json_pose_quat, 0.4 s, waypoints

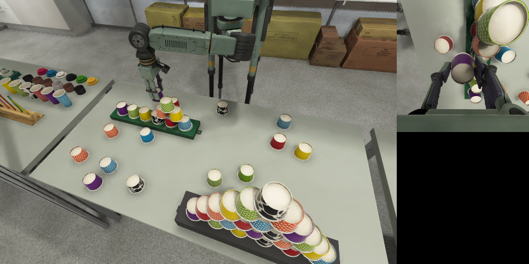R 674 -217 971, 0 0 -100, 100 0 0, 51. Base. Camera 1234 217 1517, -57 -26 -78, -33 94 -7
{"arm": {"position": [0.674, -0.217, 0.971], "rotation": [0.001, -0.707, -0.707, -0.001], "gripper": 0.051}, "base": [0.000, 0.000, 0.000]}

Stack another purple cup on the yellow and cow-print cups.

{"arm": {"position": [0.729, -0.237, 0.951], "rotation": [-0.003, -0.707, -0.707, -0.002]}}
